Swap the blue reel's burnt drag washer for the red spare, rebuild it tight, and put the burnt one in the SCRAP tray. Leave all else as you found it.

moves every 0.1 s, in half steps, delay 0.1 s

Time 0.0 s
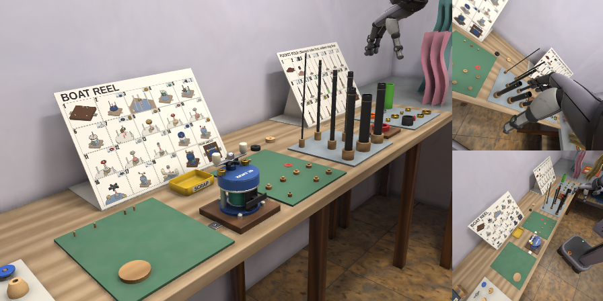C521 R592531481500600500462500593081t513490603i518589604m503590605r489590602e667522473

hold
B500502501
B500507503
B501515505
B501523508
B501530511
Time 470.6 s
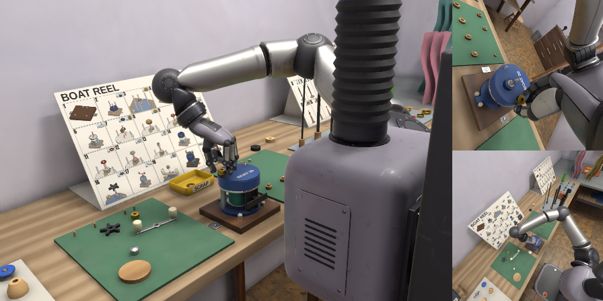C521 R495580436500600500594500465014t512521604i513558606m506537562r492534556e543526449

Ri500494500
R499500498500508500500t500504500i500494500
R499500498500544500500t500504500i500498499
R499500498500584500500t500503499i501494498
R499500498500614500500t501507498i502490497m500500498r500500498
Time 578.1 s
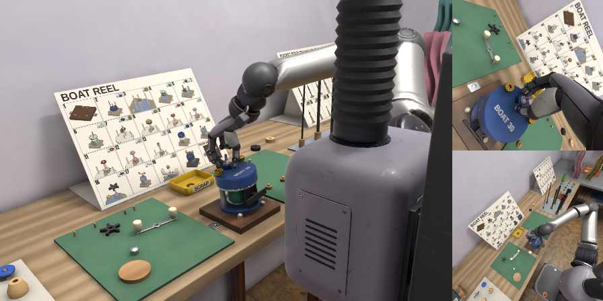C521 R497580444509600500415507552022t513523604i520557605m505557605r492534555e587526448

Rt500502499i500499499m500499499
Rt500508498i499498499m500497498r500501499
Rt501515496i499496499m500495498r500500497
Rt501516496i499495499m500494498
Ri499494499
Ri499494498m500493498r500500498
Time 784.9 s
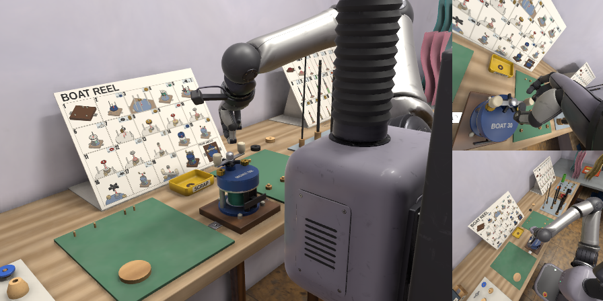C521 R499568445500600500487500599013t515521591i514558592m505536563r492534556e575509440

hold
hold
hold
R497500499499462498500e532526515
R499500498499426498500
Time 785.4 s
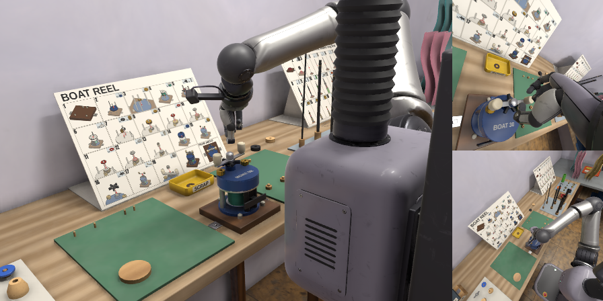C521 R499568445500600500491500600013t515521591i514558592m505536563r492534556e574509439

R499500498500398500500
R499498498501390502500e589586529
R497498499501388502500
R497500499500388500500
R497500499502388499500
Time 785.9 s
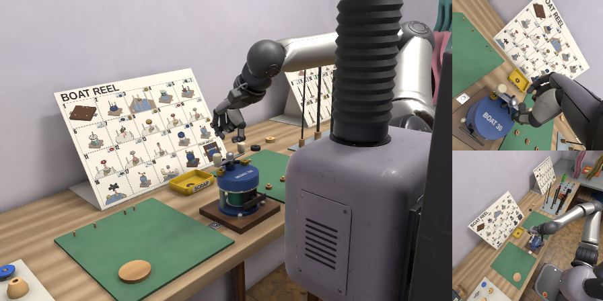C521 R499568445500600500425501566013t515521591i514558592m505536563r492534556e590523445

R497498499503388501500
R497498499501386502500
R497500499501392502500
R497508499501424502500
R497516499e494518510
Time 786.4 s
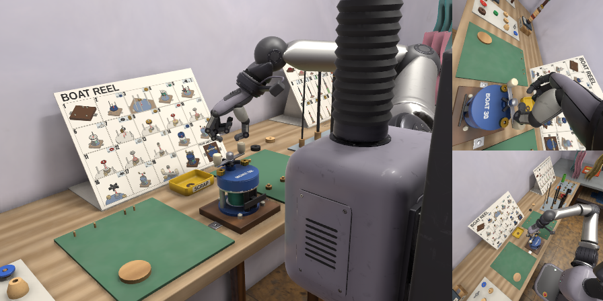C521 R499568445500600500401500489013t515521591i514558592m505536563r492534556e595534448

R499524498500488500500
R499526498
R499528498
R499528498
R499528498
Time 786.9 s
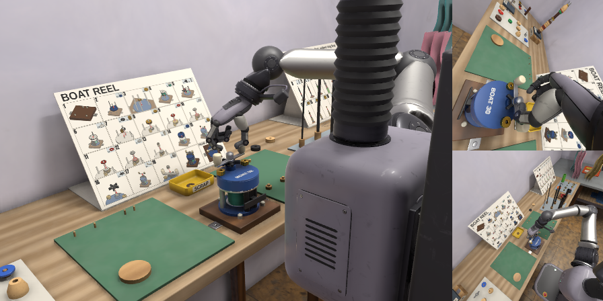C521 R499574445500600500402500479013t515521591i514558592m505536563r492534556e595537449

R499526498
R499518498
hold
hold
hold
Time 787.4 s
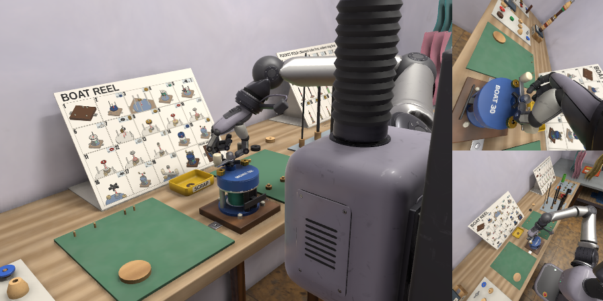C521 R499578445500600500402500480013t515521591i514558592m505536563r492534556e595539449

R500500500t500505500i500496500
R503500501i500495500
Ri500495500
R500498500i501495500
Rt500501500i501495500
Rt500501500i500499500
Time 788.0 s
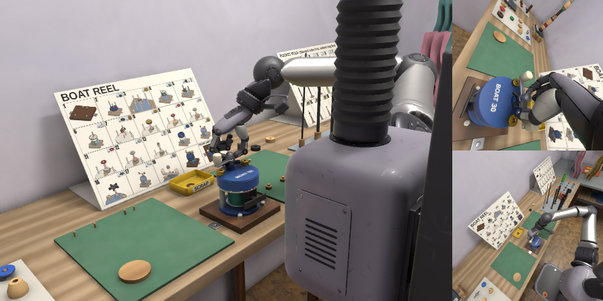C521 R499578445500600500402500480006t515526591i515552592m505536563r492534556e595539449

Rt500503497i501494496m500500499r500500499
Rt502518489i504482487m500500498r500500498
Rt504527479i507474477m500500497r500500497
Rt505530476i508472474m500500497
Rt505531475i508471473m500500497r500500498
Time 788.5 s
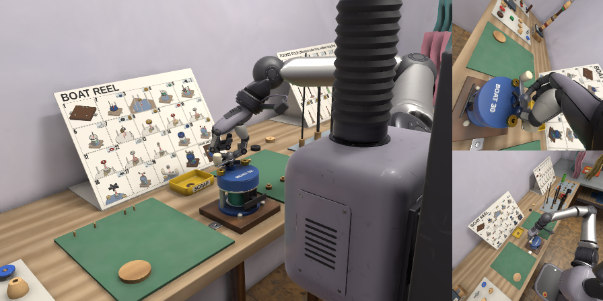C521 R499578445500600500402500480004t515527590i515551591m505536560r492534554e595539449

Rm500500497r500500498
Ri508470472r500500498
Rm500500497r500500498
R498500496500508500500
R498500496500526500500i508470471m500500497r500500498
R499500498500542500500
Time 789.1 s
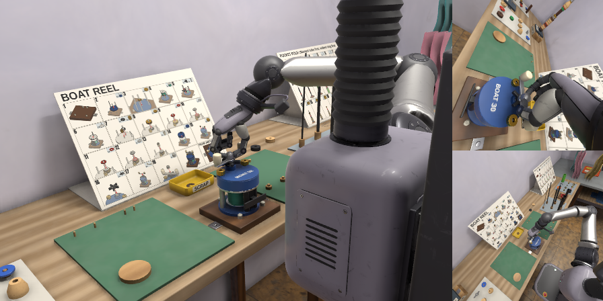C521 R499578445500600500402500481003t515529590i515552592m505536556r492534551e595539449

R499500498500552500500
R497500499500554500500m500501499r500501498
R497500499500554500500
R497500499500554500500
R498500501500554500500
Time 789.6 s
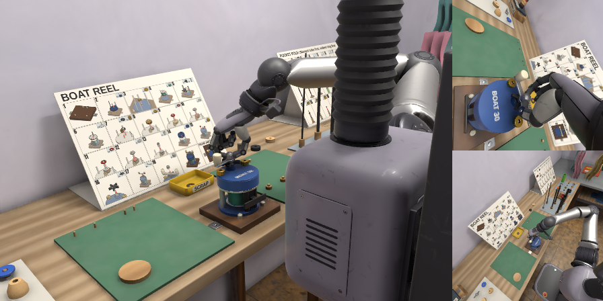C521 R499578445500600500401500516003t512529590i515552592m505537553r492535548e597538448

R498500501500554500500r500501499
R498500501500554500500
R500500500499554498500
R500500500499556498500e470468502
R498500501500546500500
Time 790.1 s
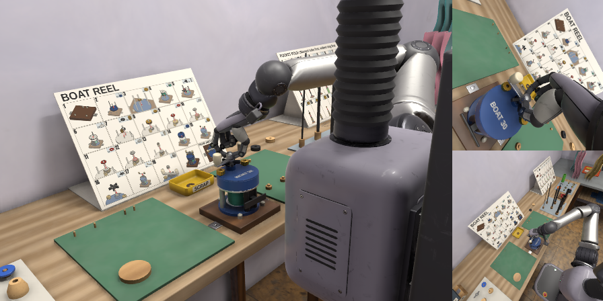C521 R500578445500600500415500553003t511529590i516552592m505537553r492536547e594532447

R498500501500528500500
Rt510528473i508470471
hold
hold
Rt508524483i506474481
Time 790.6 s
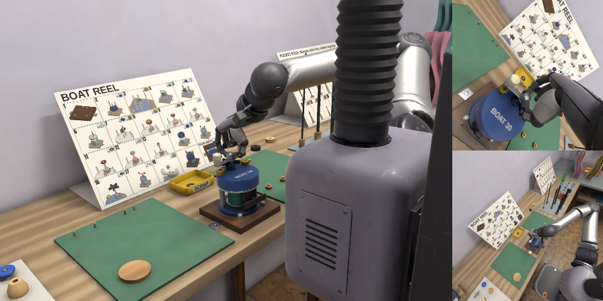C521 R500578445500600500428500569003t511529590i515552592m505537553r492536547e590529448

Rt503509495i502489495
Rt500499500i500501500
Rt500498500i500503500
Rt500497500i499505500
Rt500496499i499505500
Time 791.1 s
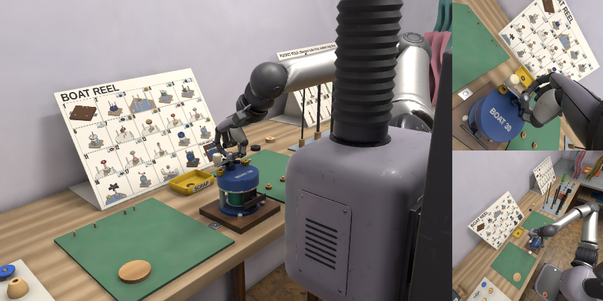C521 R500578445500600500428500570005t511527591i516552592m505537553r492536547e590529448

Rt502492500i499504500m500499504r500499504
R499498498t503495500i499502500m500500505
Rm500500505r500499504
Rt502500500m500500505r500499505
R499498498500492500500t501501500m500500504
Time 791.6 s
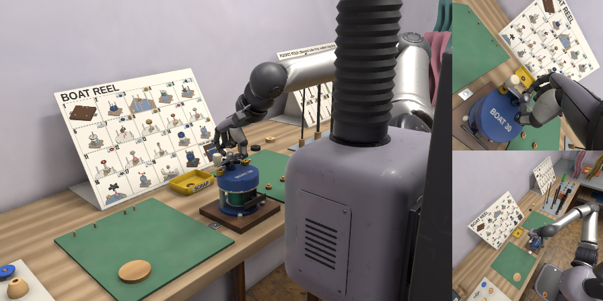C521 R500578445500600500428500569014t513520591i514557592m505537558r492535551e590528448

R499500498500456500500m500500503r500499504
R497500499500414500500m500500502r500500502
R497500499500384500500
R497498499501380502500
R496498500502412504500
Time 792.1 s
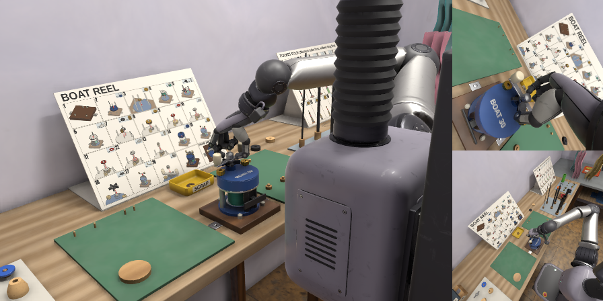C521 R500578445501600499406501535013t514521591i514557592m505537562r492534555e596535448

R496496500502452504500
hold
hold
hold
R501502497t500503500i500496500
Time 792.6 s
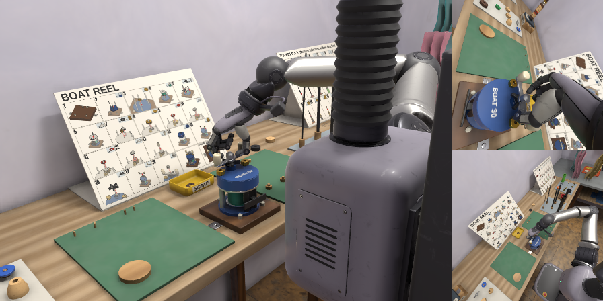C521 R499578445499600500400499496013t514521591i514557592m505537562r492534556e597538448

R501502497499500498500t501505500i501495500
Ri501495500
Ri501495500
Rt500502500i500495500
Rt499500500i499500500
Rt501510494i502488492m500500499r500500499
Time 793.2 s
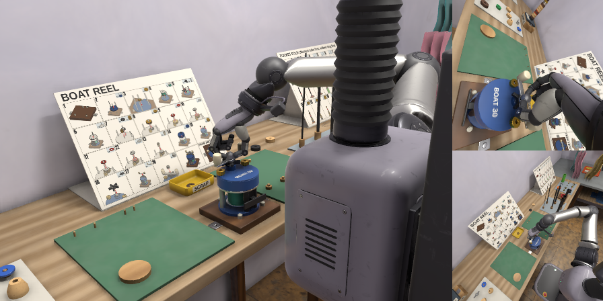C521 R499578445500600500400500496006t515526591i515552592m505537562r492534556e597538448

Rt503523485i506477482m500500497r500500497
Rt505530476i508472472
Rt505528479i508473475m500500497
Rt504526481i507473477m500500497r500500498
Rt504526480i507472476r500500498
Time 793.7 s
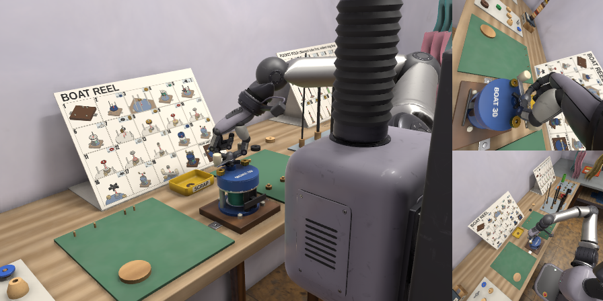C521 R499578445500600500400500496004t515528590i515552592m505537559r492534553e597538448

Rt505528477i508470473m500500497r500500498
R499500498502504499500t505529475i508470470r500500498
R499500498502518499500m500500498r500500498
R499500498502534499500m500500498r500500498
R498500501500546500500m500500498r500501498
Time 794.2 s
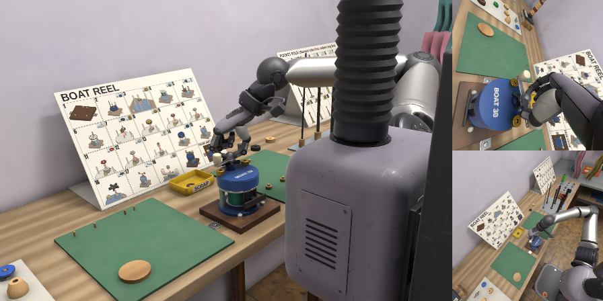C521 R500578445500600500400500502003t514529590i515553592m505537555r492534550e597538448

R498500501500550500500
R498500501500550500500e493488499
R498500501499550498500m500501499r500501499
R498500501499552498500
R499500503500552500500
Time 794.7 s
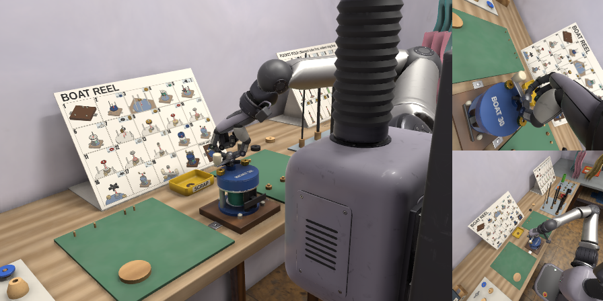C521 R500578445500600500407500538003t510530590i516553592m505537553r492535548e596536448

R501500502500552500500
R501500502500548500500
R500500500499534498500
hold
hold
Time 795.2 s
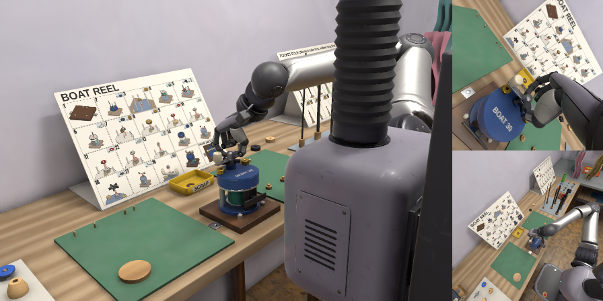C521 R499578445500600500424500565002t507530590i516552592m505538553r492536547e592529447

Rt514527475r500501499
R503500501502502499500
hold
hold
hold
